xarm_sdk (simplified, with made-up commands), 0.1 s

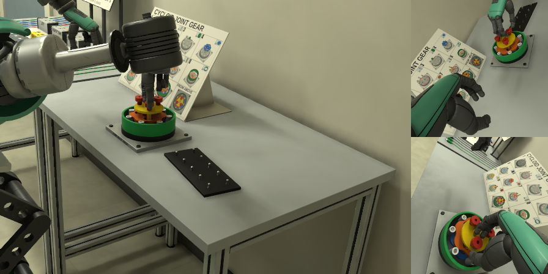R 474 -47 965, 0 -1 -100, 45 89 -1, 33, tips 15 23 124, 24 71 126, 6 71 126, -10 40 66, -22 40 59. L 431 262 1023, 0 0 -100, -74 67 0, 36, tips 15 -21 125, 24 -72 126, 6 -72 125, -10 -40 66, -21 -39 59. Base. Camera -217 -1182 1469, 56 71 -41, 80 -59 7
right.set_servo_cartesian([474.2, -47.4, 965.1, -179.6, 0.4, 153.4])
right.set_gripper_position(293)
right.move_thumb(15.0, 23.1, 124.4)
right.move_index(24.0, 71.1, 125.7)
right.move_middle(6.1, 71.3, 125.8)
right.move_ring(-9.8, 39.9, 66.0)
right.move_little(-21.6, 39.5, 59.2)
left.set_servo_cartesian([430.7, 262.4, 1022.6, -179.8, 0.0, -132.2])
left.set_gripper_position(319)
left.move_thumb(15.3, -21.3, 124.5)
left.move_index(24.0, -72.5, 125.5)
left.move_middle(6.1, -72.3, 124.7)
left.move_ring(-9.8, -40.3, 65.8)
left.move_little(-21.5, -38.7, 59.1)
base.move(0.0, 0.0, 0.0)

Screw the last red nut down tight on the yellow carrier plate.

right.set_servo_cartesian([475.8, -47.3, 964.8, -179.8, 0.0, 175.4])
right.set_gripper_position(297)
right.move_thumb(15.1, 23.1, 124.4)
right.move_middle(6.1, 71.3, 125.7)
right.move_ring(-9.9, 39.9, 65.6)
right.move_little(-21.4, 39.5, 58.6)
left.set_servo_cartesian([431.1, 262.5, 1022.4, -179.8, -0.1, -132.2])
left.set_gripper_position(322)
left.move_thumb(14.9, -21.6, 124.4)
left.move_index(24.0, -72.4, 125.5)
left.move_ring(-9.8, -40.3, 65.9)
left.move_little(-21.2, -38.8, 59.2)
